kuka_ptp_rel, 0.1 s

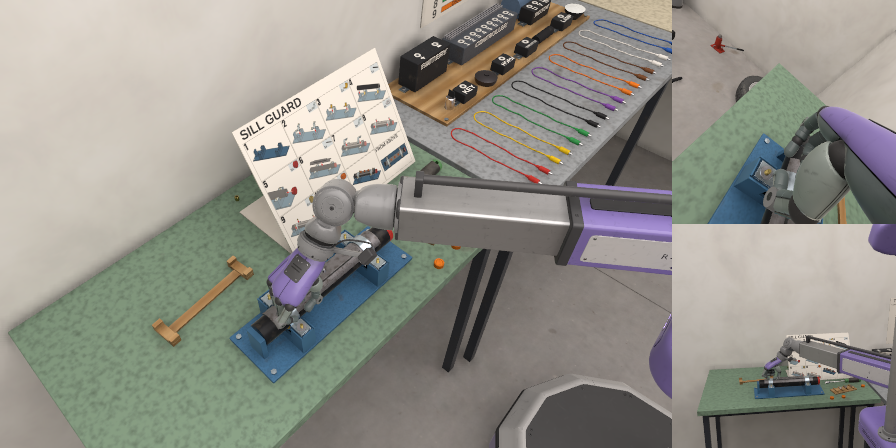R joints -32 89 228 32 -69 -61, 645 485 100, 0 0 -100, 6 100 0, 4, tips 18 31 104, 18 65 105, 6 36 84, -9 31 77, -18 32 68. Torso joints 668. Base. Camera 250 814 929, 45 -48 -75, -75 -66 -2

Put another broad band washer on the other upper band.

GRIP(4.4)
